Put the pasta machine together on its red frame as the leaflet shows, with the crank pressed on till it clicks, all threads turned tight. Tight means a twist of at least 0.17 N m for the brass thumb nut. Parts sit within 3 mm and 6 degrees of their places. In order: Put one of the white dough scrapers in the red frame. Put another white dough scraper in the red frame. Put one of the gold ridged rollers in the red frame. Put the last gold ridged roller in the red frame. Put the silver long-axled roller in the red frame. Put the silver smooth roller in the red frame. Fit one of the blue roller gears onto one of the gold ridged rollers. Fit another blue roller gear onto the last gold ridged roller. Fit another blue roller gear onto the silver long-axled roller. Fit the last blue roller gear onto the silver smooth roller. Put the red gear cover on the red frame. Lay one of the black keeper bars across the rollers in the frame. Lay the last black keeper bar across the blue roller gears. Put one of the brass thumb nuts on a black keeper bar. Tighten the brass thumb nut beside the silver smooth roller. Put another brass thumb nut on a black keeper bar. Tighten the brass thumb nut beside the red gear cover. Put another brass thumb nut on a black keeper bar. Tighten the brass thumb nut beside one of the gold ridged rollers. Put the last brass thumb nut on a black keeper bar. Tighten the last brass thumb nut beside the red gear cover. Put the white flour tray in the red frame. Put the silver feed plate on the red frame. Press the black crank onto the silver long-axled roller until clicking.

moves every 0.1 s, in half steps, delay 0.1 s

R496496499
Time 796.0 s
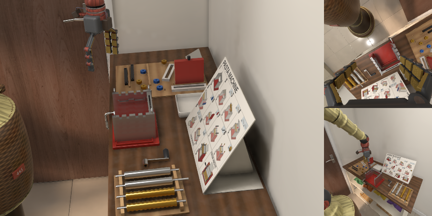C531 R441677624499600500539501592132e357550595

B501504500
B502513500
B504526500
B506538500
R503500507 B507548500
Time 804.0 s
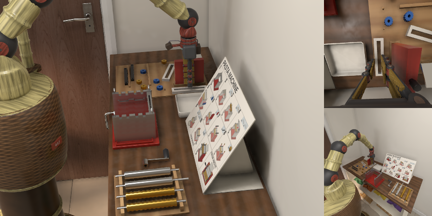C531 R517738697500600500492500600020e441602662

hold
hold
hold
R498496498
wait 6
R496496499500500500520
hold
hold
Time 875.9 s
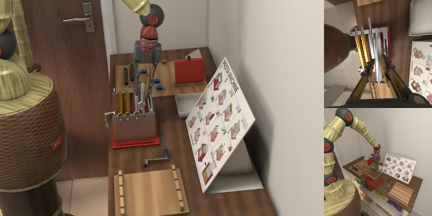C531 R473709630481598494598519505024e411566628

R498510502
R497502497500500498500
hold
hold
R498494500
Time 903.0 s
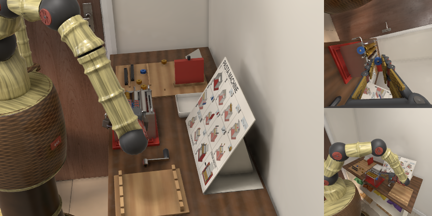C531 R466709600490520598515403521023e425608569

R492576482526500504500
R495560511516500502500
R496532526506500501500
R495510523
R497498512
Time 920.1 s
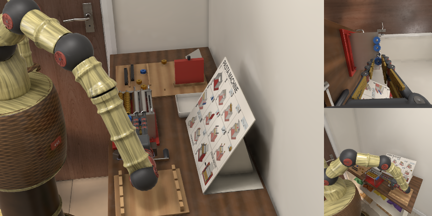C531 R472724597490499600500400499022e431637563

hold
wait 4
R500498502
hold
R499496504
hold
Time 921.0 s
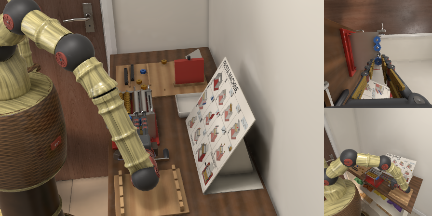C531 R472725597490499599501400499022e432637563

hold
hold
R498498500
hold
hold
hold
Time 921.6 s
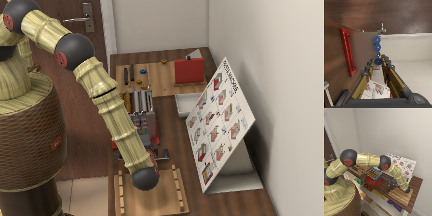C531 R472725597490499599501400499022e432637564

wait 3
R490496506500502500500
R483498511
R483498513
R487498511
R494496509
R496496509
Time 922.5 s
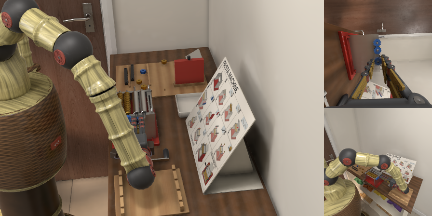C531 R469725599491499600501400499022e431635564

R496496509
R495498511
R497498512
R497498514
R497496514
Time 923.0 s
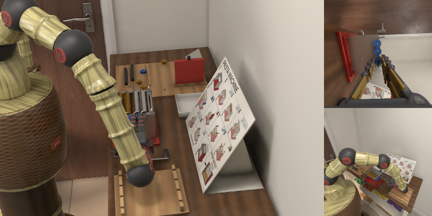C531 R469725601491499600501400499022e431635565

R497496514
R497496512
R497498512
hold
hold
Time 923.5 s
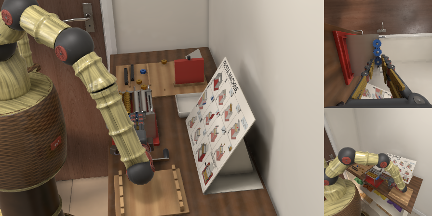C531 R469725604491499600500400499023e431634566

R497498503
R498498500
hold
R498496500
hold
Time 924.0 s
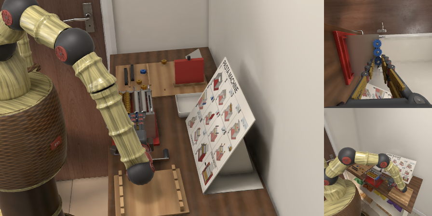C531 R469725604491499600501400499022e431634566

hold
R498498500500502500517
hold
R498496500500500500500
hold
hold
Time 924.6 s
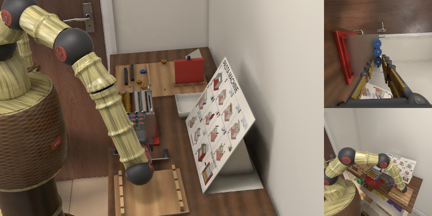C531 R469725603492499600501400499026e431634566

hold
R498496498
R499488477496500499500
R501474459494500499500
R502436466486498497500
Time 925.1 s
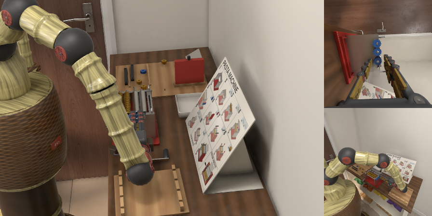C531 R469724602491500600501400500040e431633565

R498402489477496495500
R497384512469494493500
R495390530467494493500
R497418559465494492500
R497450585463494492500
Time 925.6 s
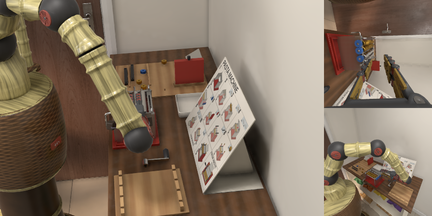C531 R469702599489521597496402520040e422605572

R497486606465492492500
R497510614469494493500
R496524616471494493500
R495528614471496493500
R495526612473496494500
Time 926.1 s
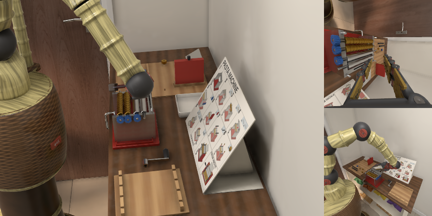C531 R469699625487549586488413548040e415584595

R495528614473496494500
R495528614473496494500
R495528614473496494500
R495528614473496492500
R495526612473496492500
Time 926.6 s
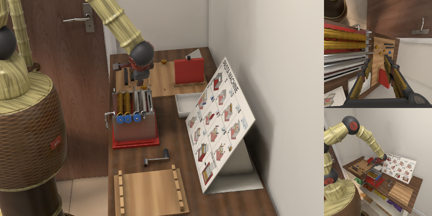C531 R468707651487568572482427566040e411577615

R495526612473496492500
R495526612473498494500
R495528614473498494500
R495528614473496492500
R493528613473496492500
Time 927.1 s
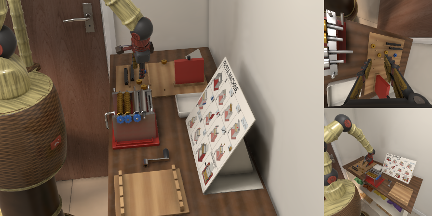C531 R468714680489584552476447581040e408574635

R493526613473496494500
R495526614473496494500
R495526614475496492500
R495526614475496492500
R493526611475496492500
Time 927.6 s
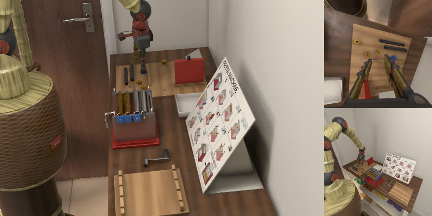C531 R467723712493596526469473591040e411578658

R496526610473496492500
R495526605475496492500
R497526587481498494500
R496528565486498497500
R497522532492500498500
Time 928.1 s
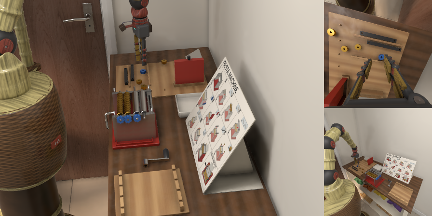C531 R466731740498600503465496593040e412589682

R496514509498500498500
R497506497
hold
hold
hold
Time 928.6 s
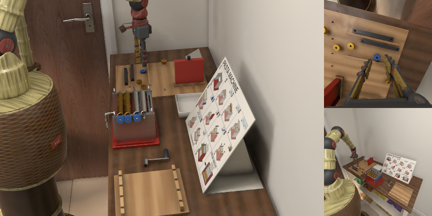C531 R466735744499600500464500593040e413594687

hold
R498496498
hold
hold
hold
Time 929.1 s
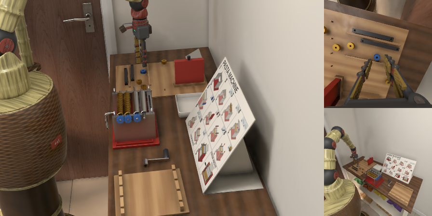C531 R466735744499600500464499593040e413594687

hold
hold
hold
R497496497
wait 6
R497514497
R497534497
R497542497
R498534500
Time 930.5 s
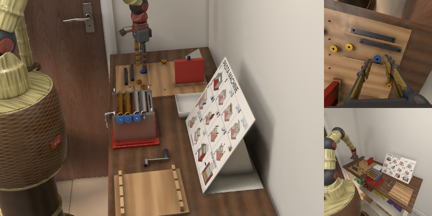C531 R466740743499600500464500593040e414596688

R498520500
R497510497
R498500500
hold
hold
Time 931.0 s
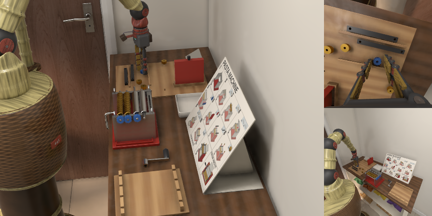C531 R466745744499600500464499593040e415600689

hold
R497496497500500500476
hold
hold
R498496500
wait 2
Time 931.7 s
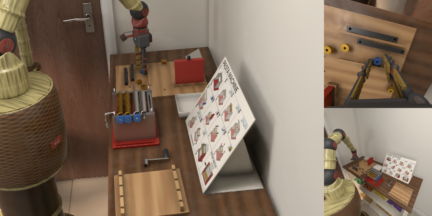C531 R466745743499600500464499593035e415600689

hold
hold
hold
hold
R498482500500500500490
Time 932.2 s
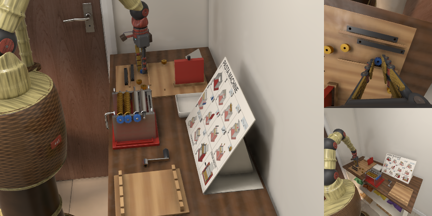C531 R466745744499600500464499593023e415600689

R498456500
R498426500504502501500
R496404499512504503500
R496394491521506507500
R497392477526506510500
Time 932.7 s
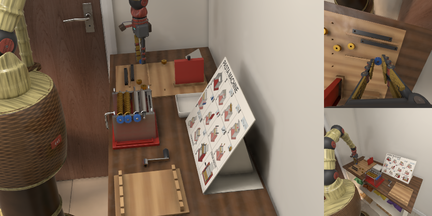C531 R466730744498600506466494594023e412591684

R500406453528506510500
R505428425528506510500
R505454403528506510500
R506472393526506510500
R507484389524506510500
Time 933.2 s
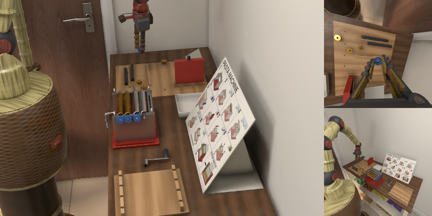C531 R467711727491595531473468591022e408575663

R507488389523506509500
R507488389523504509500
R507488389523504507500
R505490388523504507500
R507488389523506507500
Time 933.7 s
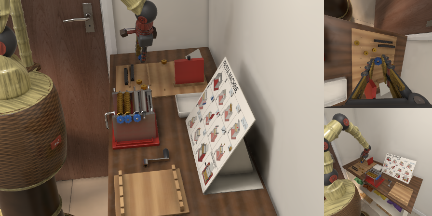C531 R470708698486585552481447582022e409573643

R507488389523506509500
R507490389523506509500
R507490389523504509500
R507488389523504507500
R507488389523504507500
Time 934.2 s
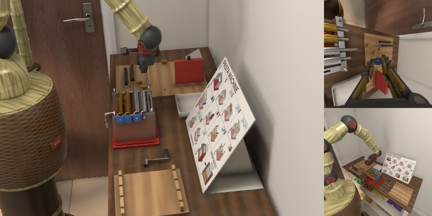C531 R472706669483570569489429569022e414576625

R505490388523504509500
R507488389521504509500
R507488389523506509500
R507488389523506507500
R505490388523504507500
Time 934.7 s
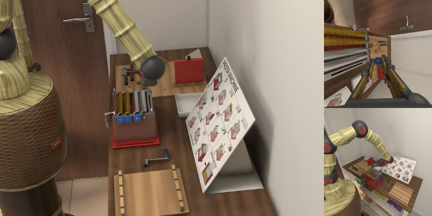C531 R475703641483553583498415553022e421584605

R505490388523504509500
R507490389523504509500
R507492389524504510500
R507498389526506510500
R505516395528506510500
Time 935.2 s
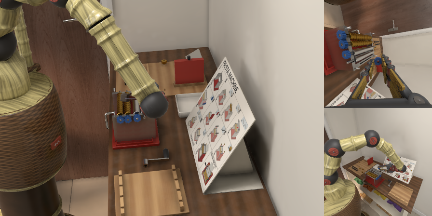C531 R477701612484532593506406534022e426597584

R505538405530506511500
R503566431530506511500
R502592466528506510500
R498594498525506508500
R496578518517506506500
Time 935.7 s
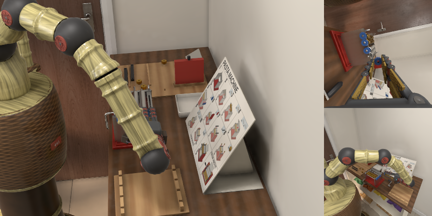C531 R479716593488506599515401508022e432626565

R495548523509504504500
R495522523
R498504516
hold
hold
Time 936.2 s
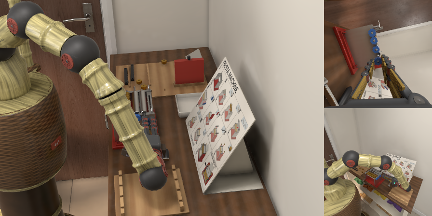C531 R478725597491499600518402501022e435639564

R498498502
hold
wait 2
R499496504
hold
hold
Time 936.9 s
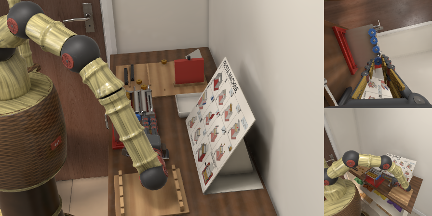C531 R479725598490499600518402501022e435639564

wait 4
R490496506
R483496511
R481496510
R486496509
R492496508
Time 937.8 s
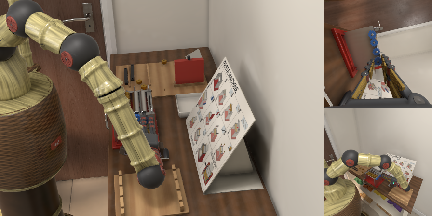C531 R477725599491499600518402501022e435637565

R496498509
R498498510
R498496510
R497496512
R497496514
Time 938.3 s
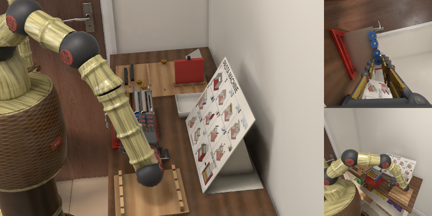C531 R475725601490499600518402501022e435636565

R496498516
R497496514
R497496512
R498496510
R497498505
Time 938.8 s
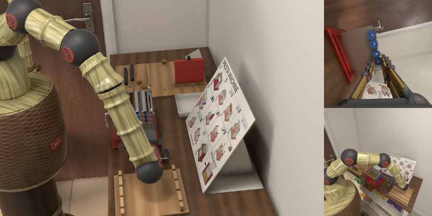C531 R475725605490499600518402501022e435635567

R497498505
hold
hold
R498498502
R498498500
R498496498
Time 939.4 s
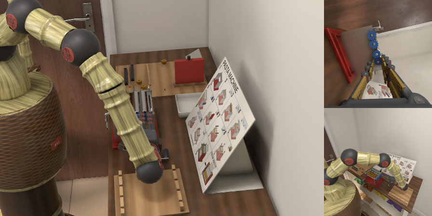C531 R475725605490499600518402501022e435635567

hold
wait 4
R498498502500500500511
hold
hold
hold
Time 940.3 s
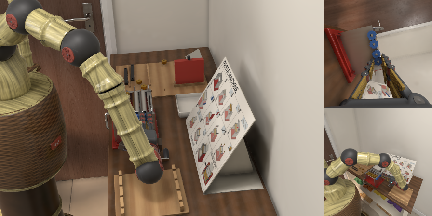C531 R475725605490499600518402501022e435635567

hold
hold
R499492487
R500486465497498497500
R501464459494492490500
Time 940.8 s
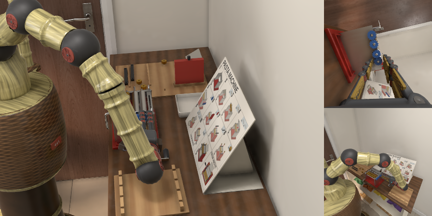C531 R475725604490499600518402501034e435635567

R497432475487484483500
R497410497483478476500
R497402505481474473500
R499410514483474476500
R505422522483474476500
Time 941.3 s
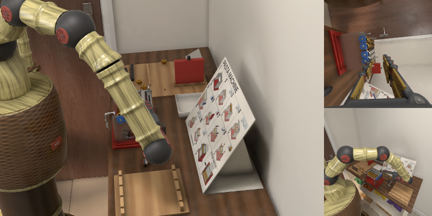C531 R475709598478512597501401513034e433619570

R511440535483474474500
R514454546483474474500
R518466557483476474500
R522478568483476476500
R524488577481476475500
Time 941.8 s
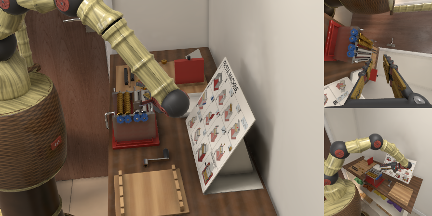C531 R479695608463534586475407525034e432602584

R529496582483476474500
R530500585483476474500
R530504587483478474500
R529504589481478473500
R529504589483478474500
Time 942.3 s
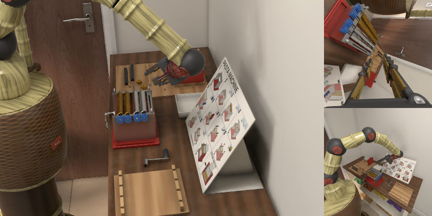C531 R486695629455555570449420531034e434594603

R530502587483478474500
R532502587483478474500
R532502587483476474500
R530504587483476474500
R532504587482478471500
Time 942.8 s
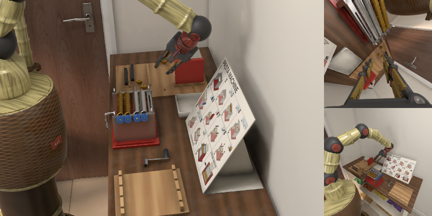C531 R495696653457575551426439528034e434589621

R532504587482478471500
R529502589484478472500
R530502587483478474500
R532500587483478474500
R532502587483476474500
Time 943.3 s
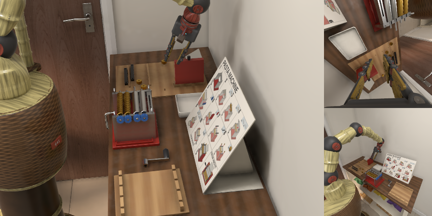C531 R504699676468590529409462518034e432588638

R532504587483476474500
R532504587484478472500
R532502587484478472500
R530502587483478474500
R526506576487480477500
